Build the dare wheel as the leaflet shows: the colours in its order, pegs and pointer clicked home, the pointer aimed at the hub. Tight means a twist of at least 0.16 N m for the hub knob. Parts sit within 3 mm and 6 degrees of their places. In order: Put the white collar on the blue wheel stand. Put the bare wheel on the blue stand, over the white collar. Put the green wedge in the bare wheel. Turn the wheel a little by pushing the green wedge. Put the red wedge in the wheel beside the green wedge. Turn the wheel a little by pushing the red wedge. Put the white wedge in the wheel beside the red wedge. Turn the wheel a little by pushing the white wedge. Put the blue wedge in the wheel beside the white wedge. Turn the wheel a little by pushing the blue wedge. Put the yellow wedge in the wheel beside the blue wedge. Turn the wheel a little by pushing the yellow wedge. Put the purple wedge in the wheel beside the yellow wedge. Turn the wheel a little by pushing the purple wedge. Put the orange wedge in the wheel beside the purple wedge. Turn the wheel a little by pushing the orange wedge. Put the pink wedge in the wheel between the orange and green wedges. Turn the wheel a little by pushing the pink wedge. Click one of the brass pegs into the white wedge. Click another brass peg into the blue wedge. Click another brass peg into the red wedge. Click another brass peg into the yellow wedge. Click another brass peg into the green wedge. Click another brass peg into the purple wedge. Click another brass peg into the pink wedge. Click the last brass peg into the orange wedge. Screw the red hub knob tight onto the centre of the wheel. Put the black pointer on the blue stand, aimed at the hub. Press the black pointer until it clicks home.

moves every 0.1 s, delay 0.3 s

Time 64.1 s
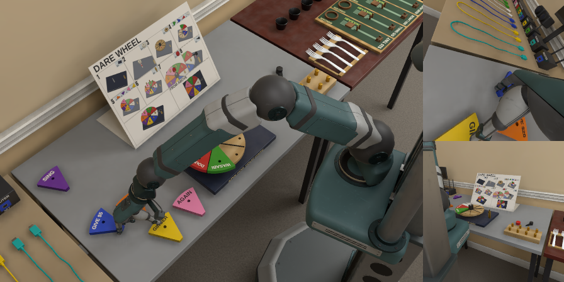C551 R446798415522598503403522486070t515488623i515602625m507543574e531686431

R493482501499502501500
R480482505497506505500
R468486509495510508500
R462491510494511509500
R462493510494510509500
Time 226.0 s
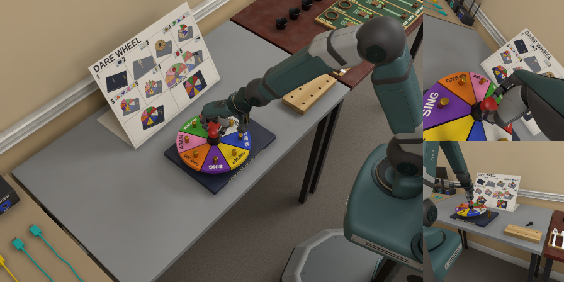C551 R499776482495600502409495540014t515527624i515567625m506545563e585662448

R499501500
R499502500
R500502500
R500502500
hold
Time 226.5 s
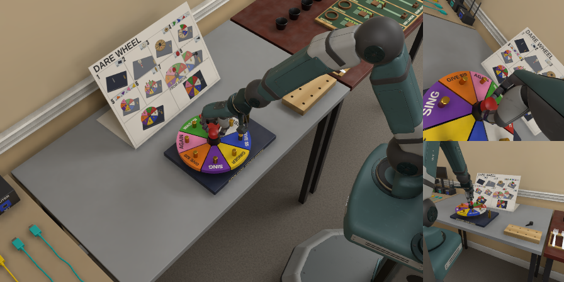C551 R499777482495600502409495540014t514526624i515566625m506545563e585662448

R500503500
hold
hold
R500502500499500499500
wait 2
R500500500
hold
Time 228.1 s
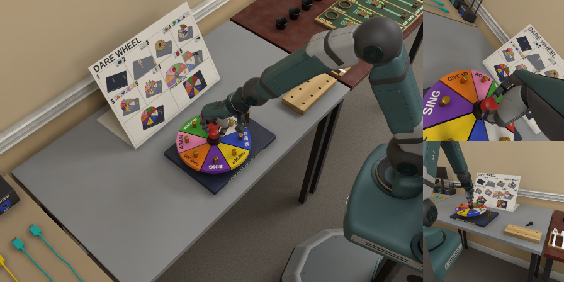C551 R499777482502600499409503541014t515527624i515567625m506545563e584662448

R506501497t500491500i500506500m500499504
R508500497t500493500i500506499m500500506
R508500497m500500506
Rm500500506
Ri501496500m500499505
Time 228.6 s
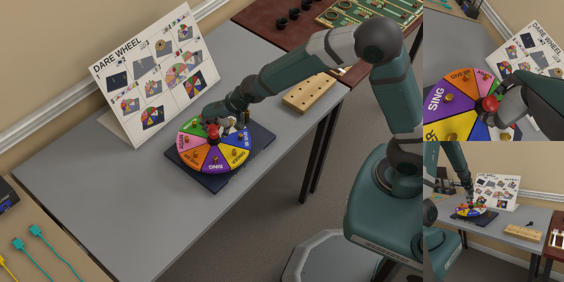C551 R501777481505600498409505541027t514519624i515579625m506544566e585662448

R502500500i501494500m500500504
Ri501493500m500500502
Ri501491500
Ri500490500
Ri500489500
R504501502i500488500
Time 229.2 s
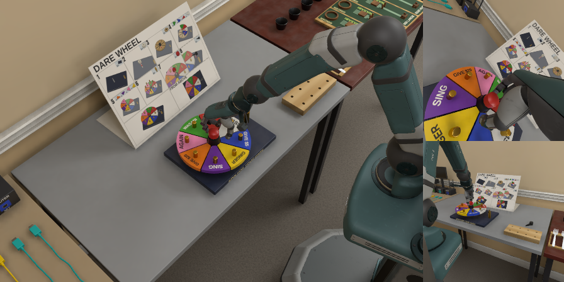C551 R502777480504600498409505541031t514517624i515582625m506544574e586661448

R507501505500501500500i501487499
R510501506500502500500i501486499
R512501504499502499500i501485499
R513500501i501484498
R513500498500501500500i502484498
R512500494500500500500i503485498
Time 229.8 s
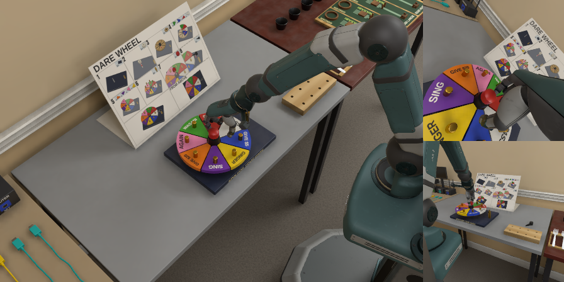C551 R505777483504600498410505543030t514517624i514581626m506544574e587661448

R509500491
R506500490500498500500i502496500
R504501491i500504501
R502500491500498500500i499509501
R500500490500498500500i499510501
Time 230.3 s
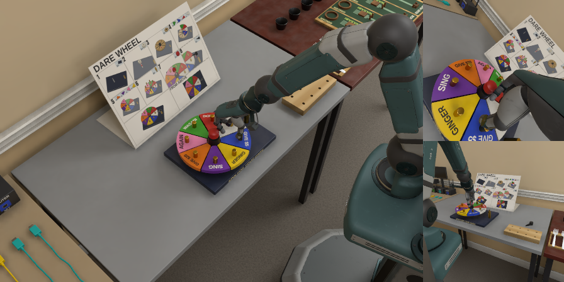C551 R511777480505600498410505543022t514517624i517565624m506543574e591659446

R497500490500498500500i499508501
R493500491500497500500i499506501
R491500494i499505500
R490501496500498500500i499505500
R488501499i500507500
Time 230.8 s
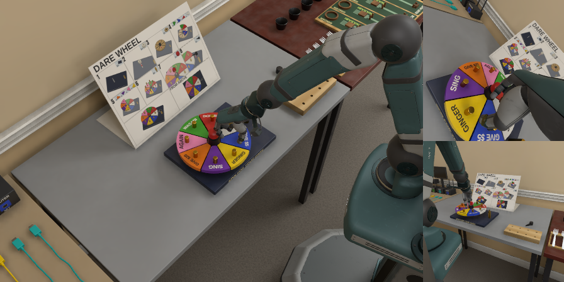C551 R510777475504600498408505539026t515517624i515574625m506544574e591658445

R488501501
R488501505i499509500
R490500508i498509500
R492500510500502500500
R495500512
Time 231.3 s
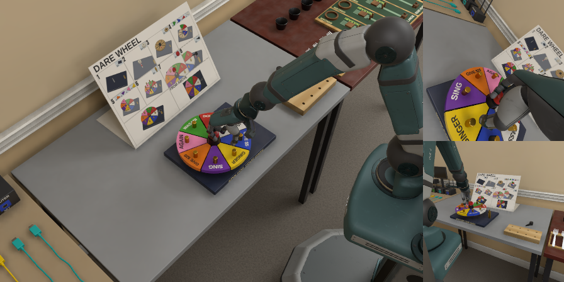C551 R505777474505600498407505537027t515517624i516575625m506544574e588660445

R498500513500502500500
R502500512500503500500i498500500
R505500511500503500500i498497501
R507500510500503500500i499495501
R509500508i499493500
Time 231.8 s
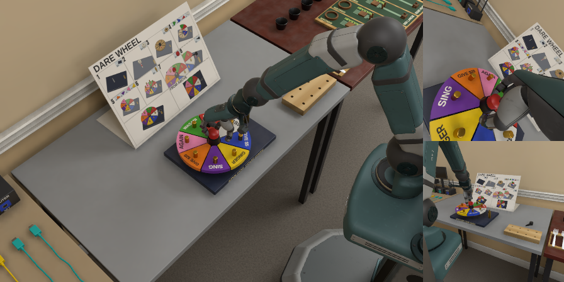C551 R502777479505600498408505540031t515517624i515584625m506544574e586661447

R511501506500502499500i500491500
R513501503i501490499
R513500500500502500500i502488499
R512500496500501500500i503488499
R511501493i503488499
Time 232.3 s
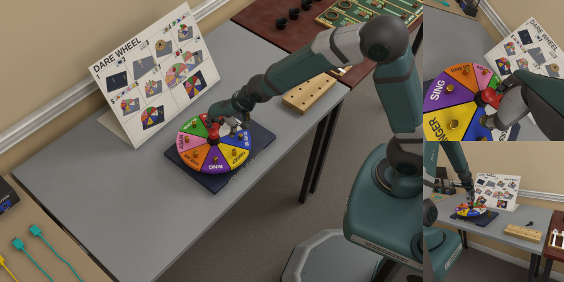C551 R506777483505600498410505543031t514517624i513583626m506544574e588660448

R508500490500499500500i503489499
R505500488500498500500
R502501489500497499500i501498500
R499501490500497499500i500503501
R496500490500498500500i500506501
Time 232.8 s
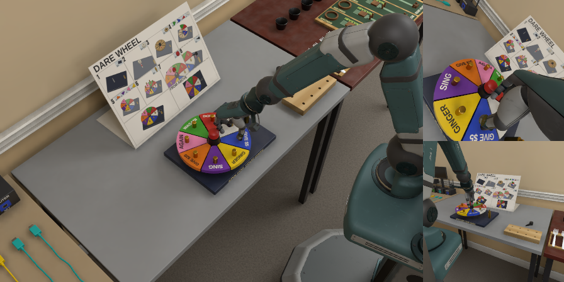C551 R511777479504600498410505543024t514517624i516570624m506544574e591659446

R494500491500498500500i499507501
R492500494500498500500i499506501
R490500496500498500500i499506500
R489501498
R488501501i499508500
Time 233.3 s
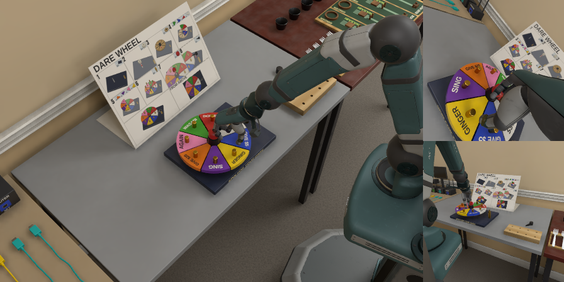C551 R509777475505600498408505539026t515517624i515572625m506544574e591659445

R489501505
R490501508i499509501
R492500510500501500500i498509501
R495500512500502500500
R499500513500503500500i498504500
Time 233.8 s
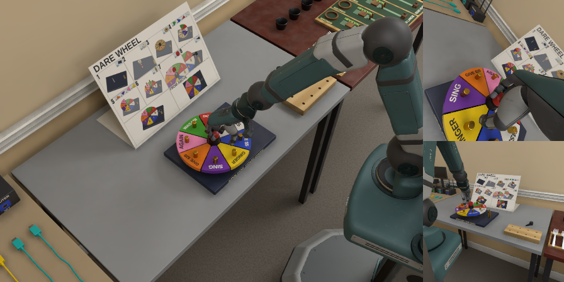C551 R504777475505600498407505537027t515517624i516575625m506544574e587660446

R502501512500503500500i498500499
R502500508i499497499
Ri499495499
Ri500494500
R502500502i500493500
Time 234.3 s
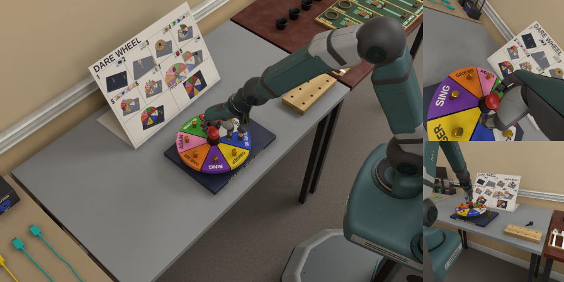C551 R502777480505600498408505540031t514517624i515584625m506544574e586661447

Ri500492500
Ri500491500
Ri500490499
R504500504500501500500i500489499
R507500506500502500500i500488499
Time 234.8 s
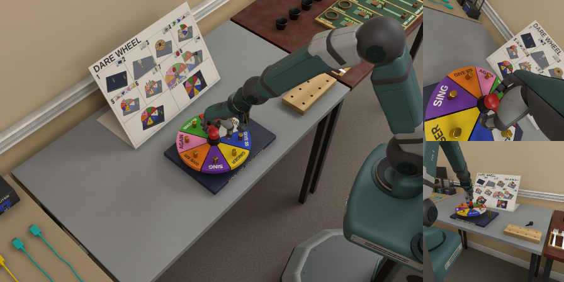C551 R502777480504600498408505540031t514517624i515582626m506544574e586661448

R511500507
R513500505500502499500i501487499
R513500502499502499500i502486499
R513500499i503485498
R513500495i503485498
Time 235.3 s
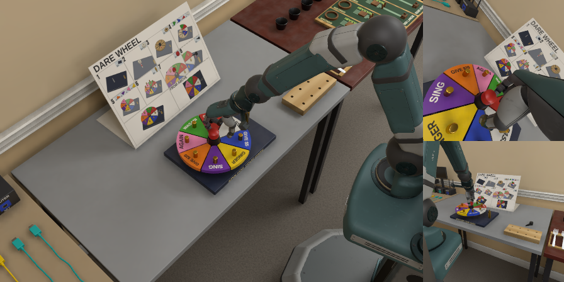C551 R505777483504600498409505542030t514517624i513581625m506544574e587661448

R511500492
R508500490500499500500
R505501490500498500500i502499500
R503501490500498500500i500507501
R501500490500498500500i499510502
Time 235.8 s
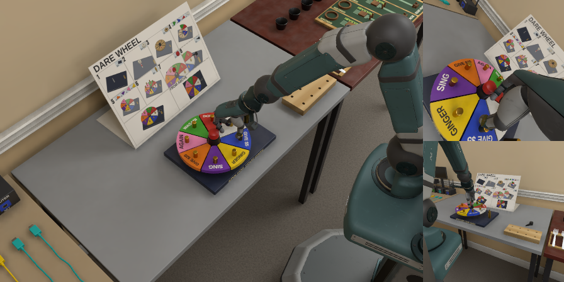C551 R511777480505600498410505543023t514517624i516566624m506543574e591659447

R497500491500498500500
R494500491500498500500i499506501
R492500493500498500500i499505500
R490500495500498500500
R489501498i500506500
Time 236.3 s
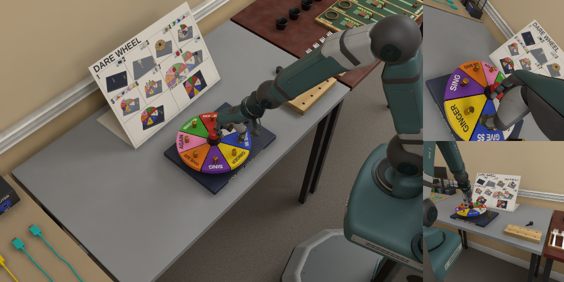C551 R511777475505600498408505540026t515517624i515573625m506544574e591659445

R488501501500499500500
R488501504i499508500
R489501507i498509501
R492500509500501500500
R495500511500502500500i498506500
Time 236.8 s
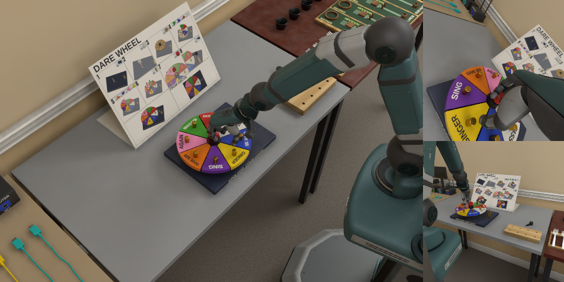C551 R505777474505600498407505537026t515517624i516574625m506544574e588660445

R498500513500503500500
R501500513500503500500
R504500512500503500500i498498500
R507500510500503500500i499495500
R509500509i499493500
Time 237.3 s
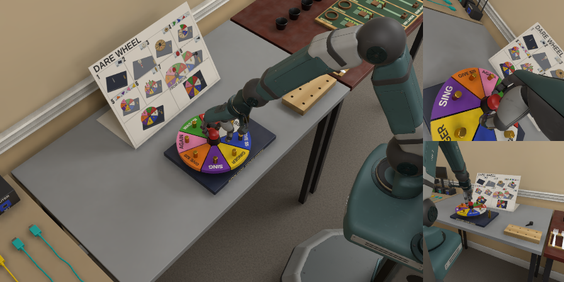C551 R502777479505600498408505539031t515517624i515583625m506544574e585661447

R511500506500502500500i500491500
R512501503i501490500
R513500500i502489499
R513500497500501499500i502487499
R512501494i503487499
